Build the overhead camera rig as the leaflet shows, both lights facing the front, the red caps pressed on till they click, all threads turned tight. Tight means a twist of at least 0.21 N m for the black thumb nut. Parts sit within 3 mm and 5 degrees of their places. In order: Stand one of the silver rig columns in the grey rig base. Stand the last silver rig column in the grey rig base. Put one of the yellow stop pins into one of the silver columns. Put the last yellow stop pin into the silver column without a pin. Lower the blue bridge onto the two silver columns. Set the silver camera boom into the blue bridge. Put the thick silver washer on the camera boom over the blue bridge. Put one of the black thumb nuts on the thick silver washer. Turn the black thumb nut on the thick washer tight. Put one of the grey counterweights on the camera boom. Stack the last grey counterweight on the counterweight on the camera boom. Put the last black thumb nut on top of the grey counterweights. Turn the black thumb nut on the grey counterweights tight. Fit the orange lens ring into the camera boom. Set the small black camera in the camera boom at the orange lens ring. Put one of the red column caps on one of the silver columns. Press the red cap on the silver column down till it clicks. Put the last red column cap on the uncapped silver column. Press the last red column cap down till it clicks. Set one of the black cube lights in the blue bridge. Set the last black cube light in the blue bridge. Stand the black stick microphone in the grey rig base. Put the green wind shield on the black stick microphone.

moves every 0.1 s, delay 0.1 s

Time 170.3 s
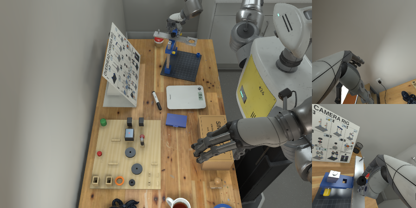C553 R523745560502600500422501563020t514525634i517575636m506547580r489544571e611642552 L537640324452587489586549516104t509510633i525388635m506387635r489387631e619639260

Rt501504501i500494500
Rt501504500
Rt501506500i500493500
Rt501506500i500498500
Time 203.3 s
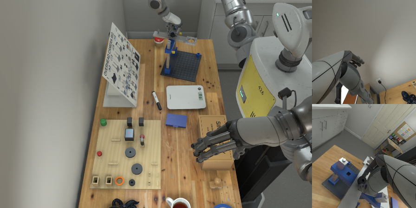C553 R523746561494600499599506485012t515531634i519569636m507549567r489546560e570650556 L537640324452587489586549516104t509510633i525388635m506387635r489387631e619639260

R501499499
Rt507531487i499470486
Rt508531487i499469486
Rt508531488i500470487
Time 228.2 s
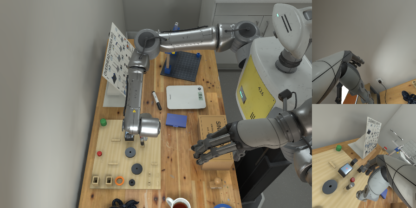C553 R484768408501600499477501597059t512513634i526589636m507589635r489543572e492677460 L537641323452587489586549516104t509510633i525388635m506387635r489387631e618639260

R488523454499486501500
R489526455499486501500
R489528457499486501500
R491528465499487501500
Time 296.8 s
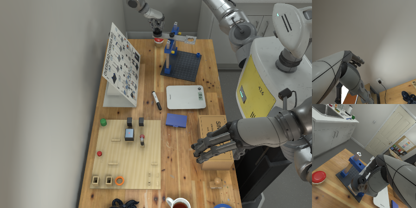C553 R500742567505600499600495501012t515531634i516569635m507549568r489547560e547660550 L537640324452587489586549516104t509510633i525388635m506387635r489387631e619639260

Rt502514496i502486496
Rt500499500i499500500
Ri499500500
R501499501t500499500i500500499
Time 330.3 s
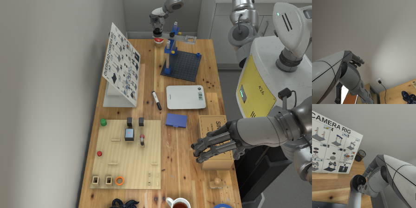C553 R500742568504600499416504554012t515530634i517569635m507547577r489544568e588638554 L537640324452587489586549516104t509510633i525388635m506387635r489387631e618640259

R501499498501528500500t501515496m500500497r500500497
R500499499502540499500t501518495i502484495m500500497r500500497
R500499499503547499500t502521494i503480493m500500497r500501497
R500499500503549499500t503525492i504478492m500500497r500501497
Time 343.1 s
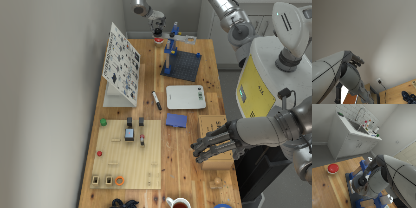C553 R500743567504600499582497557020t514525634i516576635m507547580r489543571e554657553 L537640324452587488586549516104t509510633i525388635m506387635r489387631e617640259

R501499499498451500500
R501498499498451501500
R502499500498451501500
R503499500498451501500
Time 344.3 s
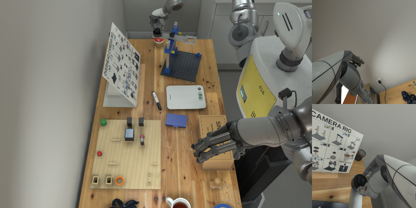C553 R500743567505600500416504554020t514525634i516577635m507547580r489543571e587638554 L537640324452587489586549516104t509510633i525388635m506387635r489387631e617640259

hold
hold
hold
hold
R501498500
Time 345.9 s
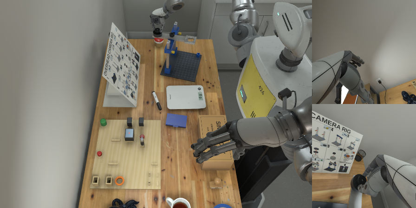C553 R500743567504600499416504554013t515530634i516571636m507547580r489543571e588637554 L537640324452587489586549516104t509510633i525388635m506387635r489387631e617640259

R501499499500501500500t503531489i505470488
R502499498501515499500t503530489m500500497r500500497
R501499498502532499500t503531489i504471488m500500497r500500497
R500499499503543500500t503530489m500500497r500500497
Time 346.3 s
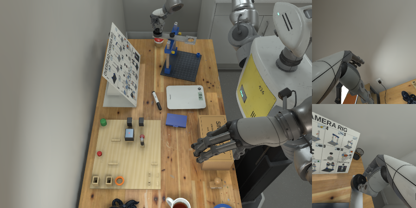C553 R501743567504600499425504566010t516532634i517569635m507547576r489544567e587638554 L537640324452587488586549516104t509510633i525388635m506387635r489387631e617640259

R500499499503548500500t503530489m500500497r500500497
R499499499503550499500t503530488m500500497r500501497
R498499499502550499500t504530488m500500497r500501497
R498499499503550499500t505530488m500500497r500501497
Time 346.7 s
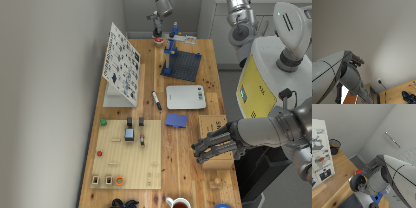C553 R501743567504600499485502599010t515532634i525568636m507547572r489544563e576643555 L537640324452587489586549516104t509510633i525388635m506387635r489387631e617640259

R498499500503550499500
R498499501502550499500t506531488i497472487m500501497r500501498
R498499501502550499500e464520494
R498499502502550498500
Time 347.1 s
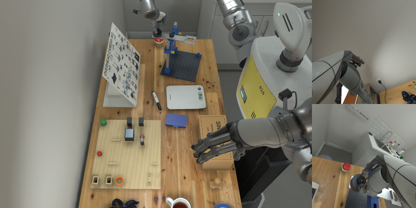C553 R501743566504600499555499584011t515531634i519568635m507548569r489545561e562652555 L537640323452587489586549516104t509510633i525388635m506387635r489387631e617640259

R499499501502550498500t507531488i504473489r500501500
R500499501503550499500t507532488
R501499502503550499500
R501499502502538500500
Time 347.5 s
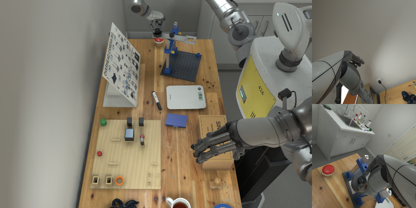C553 R500743566505600499597496525011t516532634i516569635m507548568r489546560e550660552 L537640324452587489586549516104t509510633i525388635m506387635r489387631e617640259

R500499502501518500500
hold
Rt507530488i505471488
R501499500
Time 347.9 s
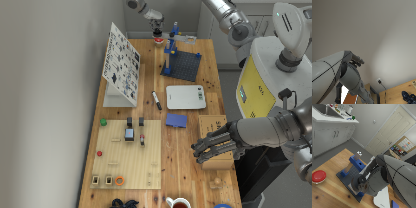C553 R500743567505600499600495501010t516533634i517570636m507548568r489546560e548663551 L537640324452587489586549516104t509510633i525388635m506387635r489387631e617640259

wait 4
R501499500
hold
hold
hold
Rt504520493i503480493
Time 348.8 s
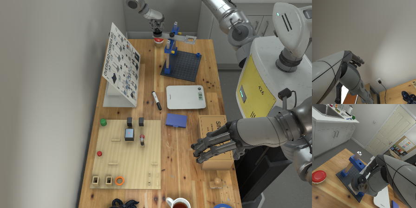C553 R500743567505600499600495501011t516532634i517570636m507548568r489546560e548663551 L537640324452587489586549516104t509510633i525388635m506387635r489387631e617640259

Rt501505499i501495499
Rt500499500i500501500
hold
Rt500499500
Ri500500499
Rt499497500i500503500
Rt499494500i500505500m500499505r500498504
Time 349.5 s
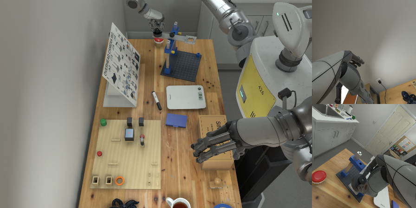C553 R500743567505600499600495501014t515530634i516573635m507548568r489546560e548663551 L537640324452587489586549516104t509510633i525388635m506387635r489387631e617640259

Rm500498507r500497507
Rt500497500m500498508r500497507
R502499499500494500500m500500507r500499506
R502499500499476501500i500499500m500501505r500500504
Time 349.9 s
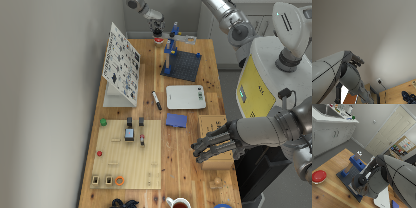C553 R500743567505600499600495502021t514525634i516578636m507546575r489543567e548663551 L537640324452587489586549516104t509510633i525388635m506387635r489387631e617640259

R502498500498459501500i500498500m500500502
R502497499498452501500m500500502r500500502
R502497498498451501500
R502498499499451501500
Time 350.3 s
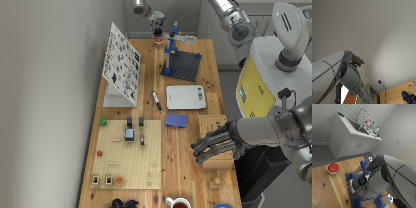C553 R500743567504600499582497557021t514525634i516577636m507546579r489543571e553658553 L537640324452587488586549516104t509510633i525388635m506387635r489387631e618640259

R502499499499451500500m500501501
R502499499498451500500
R501498500498451501500
R502498500498451502500
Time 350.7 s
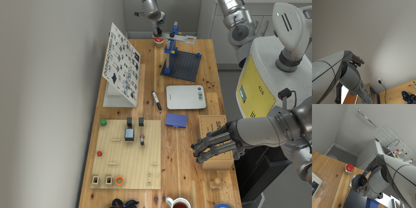C553 R500743567505600500522499597021t514525634i517576636m507547580r489543571e564651555 L537640324452587489586549516104t509510633i525388635m506387635r489387631e618640259

R503498500498451502500
R503498500497452501500
R502498500497453501500e532484497
R501499500497455502500
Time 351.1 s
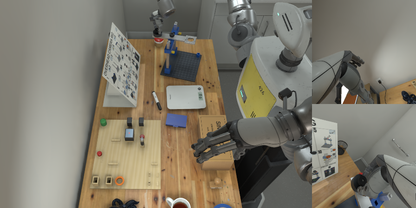C553 R500743567505600500452503588021t514525634i517576636m507547580r489543571e579641555 L537640324452587489586549516104t509510633i525388635m506387635r489387631e617640259

R501499500497459502500
R502498502498473502500
hold
hold
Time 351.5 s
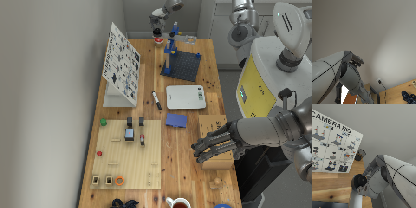C553 R500743567504600500416504554021t514525634i517576636m507547580r489543571e587637553 L537640324452587489586549516104t509510633i525388635m506387635r489387631e618640259

R500499500499500501500
hold
hold
R502499500t500501500i500498500
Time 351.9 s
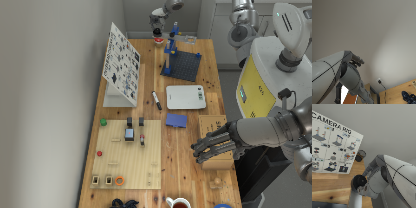C553 R500743567504600499416503554021t514525634i517576636m507547580r489543571e587637553 L537640324452587489586549516104t509510633i525388635m506387635r489387631e618640259

Rt501504500i500494500
Rt501505500
Ri500494500
Rt500499500i500498499
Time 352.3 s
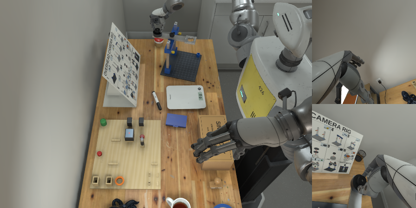C553 R500743567503600499416503554015t515528634i517572636m507547580r489543571e587637553 L537640324452587489586549516104t509510633i525388635m506387635r489387631e618640259

Rt501508498i501491497m500500499r500500499
R501499499500501500500t501509498i501490497m500500497r500500497
R502499498501514499500t501511498i501489498m500500496
R501499498501530499500t501512497i501489497r500500497
R501498499502541500500t501512497i502488497m500500497r500501497
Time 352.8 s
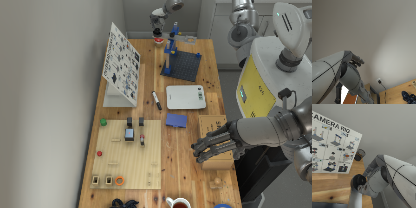C553 R500743567504600499420504560013t515529634i517569635m507547578r489543569e586637553 L537640324452587489586549516104t509510633i525388635m506387635r489387631e618640259

R501499500503546499500t501513496i502488496m500500497
R501499500503549499500t501515496i501487496m500500497r500501498
R500499499503551498500t501516496i501486496r500501498
R501499499503551498500t502518495m500500498
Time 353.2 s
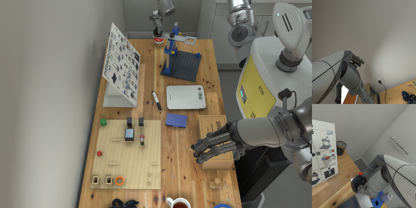C553 R500743567503600499472502596013t515529634i518568635m507547574r489544566e577643555 L537640323452587489586549516104t509510633i525388635m506387635r489387631e618640259

R501499499503551498500t502519495i502485495
R501499499503551498500t502521494i502484494r500500499e461522496
R501500499502551498500t502521494i502483494m500500499
R502500498502550499500t502522494i502482494r500500499
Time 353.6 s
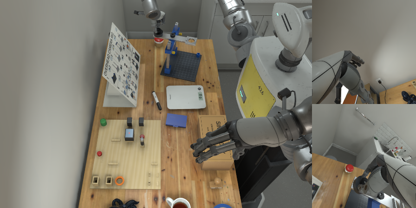C553 R500743567504600499544499590010t515531634i518566635m507547572r489545564e562652555 L536640324452587489586549516104t509510633i525388635m506387635r489387631e618640260

R503500498502550498500t501517494i503482493m500500499
R503500497502550498500t501517494i503481493m500500499r500501499
R503500496502550499500t501516494i503481492m500501498
R502499495501541499500t500514495r500501499
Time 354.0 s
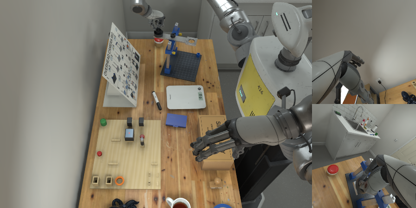C553 R499743568504600499593496537000t518543630i520557632m507547571r489545563e551660552 L536640325452587488586549515104t509510633i525388635m506387635r489387631e618640260

R502499495500522499500t501515494i501485493r500500499
R502499496t501517493i499484492m500500499
Rt498491504i495511504m500499509r500498507
Ri497508504m499499511r500498509
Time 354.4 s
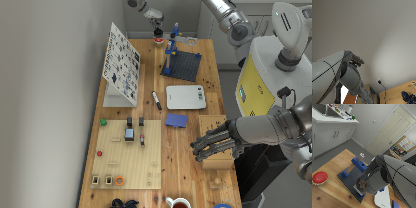C553 R500743569505600499600495500000t518544631i520554632m507548570r489546562e548664552 L536640325452587488586549515104t509510633i525388635m506387635r489387631e618640259

Rt498491503i497505503r500498508
R502498497500500500500i498504503
Ri499502502
Ri499501502
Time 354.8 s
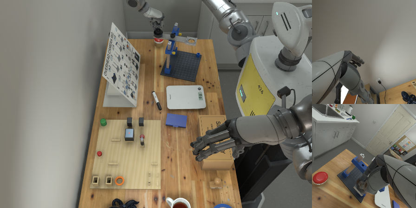C553 R500742569504600499600496500000t517539633i519555634m506547580r489543571e548663552 L536640325452587488586549516104t509510633i525388635m506387635r489387631e617640259

Rt501507499i500497499m500500499
Rt502520494i502486493m501500497r500500497
Rt503528490i504478488
R501498498500500500500t503526490i504480490m500500497r500500497
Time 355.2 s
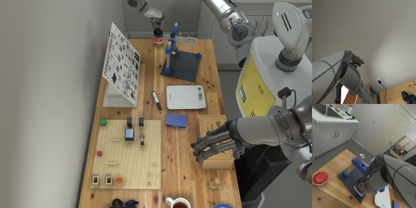C553 R500742569505600500600495500000t516536634i519554634m506547579r489543571e548663551 L537640324452587488586549516104t509510633i525388635m506387635r489387631e618640259

Rt502525490m500500497r500500497
Rt505524490i504484491m500500497r500500497
Rt505524489i504483490m500500497r500500497
Rt505525488m500500497r500501497
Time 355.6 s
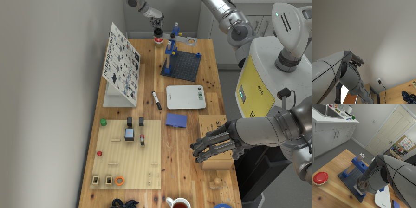C553 R499742569504600500600496500000t517539634i519549633m507547575r489543566e548663551 L536640324452587489586549516104t509510633i525388635m506387635r489387631e618640259

R502499499500500500500i504483489m500500497r500501497
Rt505525488m500500497r500501497
Rt505524488i505483489m500500497
Ri505484490m500500497r500501498
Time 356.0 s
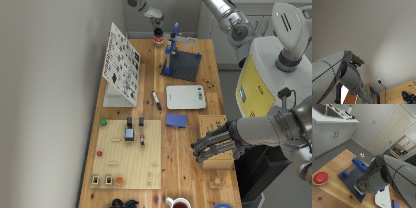C553 R500742569504600500600496500000t517540633i519549632m507548572r489544563e548664551 L537640324452587488586549516104t509510633i525388635m506387635r489387631e618640259

Rt505521489i505485490
Rt503513493i503494495m500500501r500500501
Rt499492500i500517504m500501504r500499506
Rt496475502i498535506m500499505
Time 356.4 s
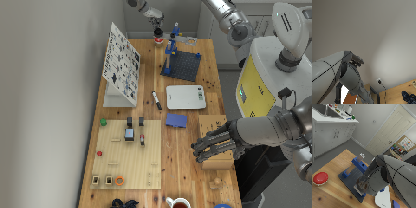C553 R500742569504600500600496500000t517540631i520550631m507548569r489545561e548664551 L537640324452587489586549516104t509510633i525388635m506387635r489387631e618640260

Rt495474502i497536506m500498509r500499506
Rt497479501i496527501m500499508r500499506
Rt499493500i498509499
Ri498501499
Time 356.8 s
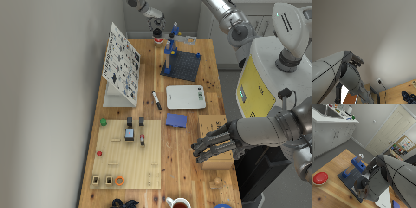C553 R500742569505600500600495500035t513516633i519586637m507546579r489543569e548664551 L537640324452587489586549516104t509510633i525388635m506387635r489387631e618640260

Rt500502501i499497500
R501498499
Ri500498500
Rt500502500
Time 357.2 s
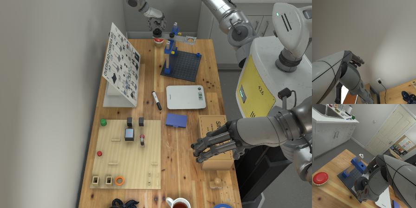C553 R500742569505600500600495500036t513515634i517587636m507547581r489543572e548664551 L537640324452587489586549516104t509510633i525388635m506387635r489387631e618640260

Ri500499499
Ri500499500
Rt500501500
Ri500499500
Rt500501500
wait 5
R501499498499500500500
hold
hold
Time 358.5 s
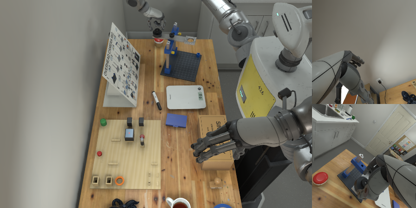C553 R500742569505600499600495500032t513517634i517584635m507547581r489543572e548664551 L537640324452587489586549516104t509510633i525388635m506387635r489387631e618640260

hold
R501501492
R502502486
R502501486
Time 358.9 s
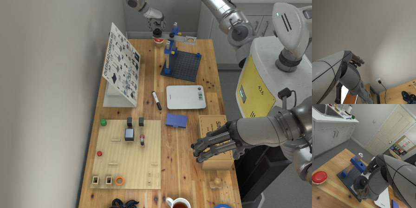C553 R500743567505600499600495500032t513517634i517584635m507547581r489543572e548664551 L537640324452587489586549516104t509510633i525388635m506387635r489387631e618640260

R502500490
R502500494
hold
hold
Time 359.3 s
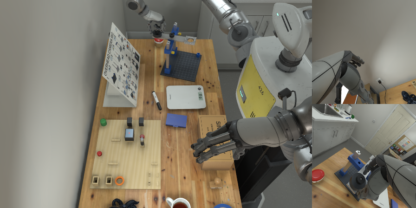C553 R500743564505600499600495500032t513517634i517584635m507547581r489543572e548663552 L537640324452587489586549516104t509510633i525388635m506387635r489387631e618640260

hold
Rt500502500i499497500
Rt501504500i500495500
Ri500495500
Rt500503500i500495500
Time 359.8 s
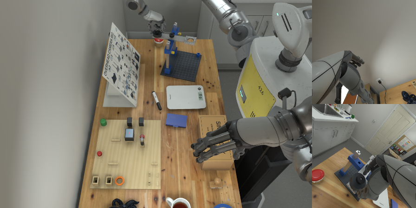C553 R500743564505600499600495500029t513519634i516582635m507547581r489543572e548663552 L537640324452587489586549516104t509510633i525388635m506387635r489387631e618640260

Rt501503500i500496500
hold
Rt501503500
Rt500501500i500497499
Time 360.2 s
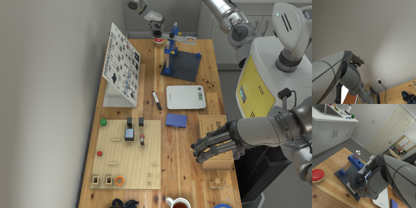C553 R500743564505600499600495500023t514523634i516577635m507547580r489543572e548663552 L537640324452587489586549516104t509510633i525388635m506387635r489387631e618640260

Rt500508499i501490498m500500498r500501498
Rt501514497i502484496m500500496r500500497
R501498499500490500500t501515497i502482496r500500497
R501498499499472500500t500497501i500502500m500500502r500500501
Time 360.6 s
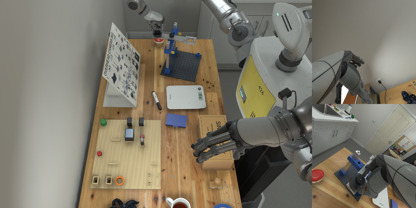C553 R500743564505600499600495501016t515528633i516574635m507547578r489544569e548663552 L537640324452587489586549516104t509510633i525388635m506387635r489387631e618640260

R500499500498459501500t499496501m500500502
R500499501498455501500i501502500m500500502
R501499500499454501500m500500501r500500501
R502498499499455501500t500499500
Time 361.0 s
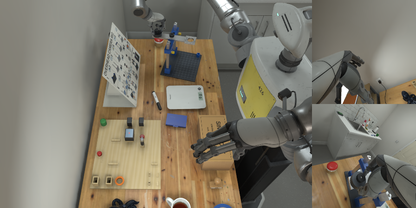C553 R500743564505600499583497556022t514525634i516579635m507547579r489544571e552659553 L537640324452587489586549516104t509510633i525388635m506387635r489387631e618640260

R501498499499465501500t500501500i501496500
R500498499499482500500i501494500
R499499499500495500500i501493500
Ri501492499
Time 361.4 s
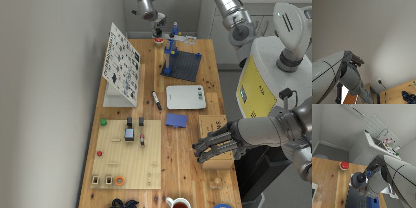C553 R500743564505600499554498584022t514526634i516580636m507547580r489544571e559654554 L537640324452587489586549516104t509510633i525388635m506387635r489387631e618640260

Ri501492499
Ri501492499
R502500500
R501500502i501492499
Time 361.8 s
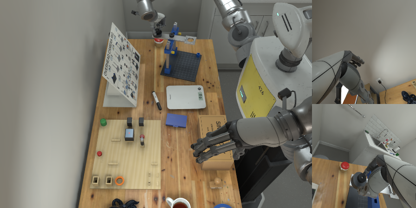C553 R500743564505600500554497584020t514526634i516578636m507547580r489544571e559654554 L537640324452587489586549516104t509510633i525388635m506387635r489387631e618640260

R500500504
R499500504i500494499
R500500503i500495499
hold
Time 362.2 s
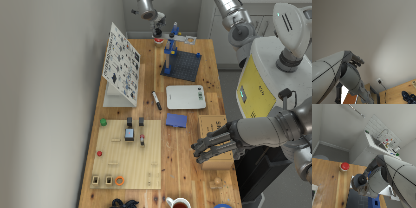C553 R500743566505600500554498584018t514526634i516573635m507547580r489544571e559654554 L537640324452587489586549516104t509510633i525388635m506387635r489387631e618640260

Ri501498499
R501499500
Ri500499499
Rt501503500i500501500
Rt501505500i500503501
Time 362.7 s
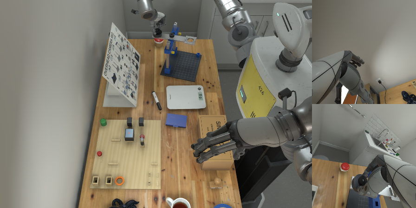C553 R500743566505600500554498584017t515526634i517572635m507547580r489544571e559654554 L537640324452587489586549516104t509510633i525388635m506387635r489387631e618640260

Rt501505500i500503501
Rt501505500
Rt500504500
Rt501504500
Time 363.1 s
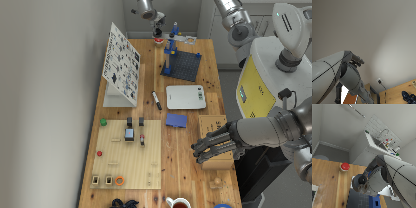C553 R500743566505600500554498584014t515531634i517575635m507547580r489544571e559654554 L537640324452587489586549516104t509510633i525388635m506387635r489387631e618640260

Rt501505500
Rt501505500
Rt501506500
Rt501507499
Rt501508499
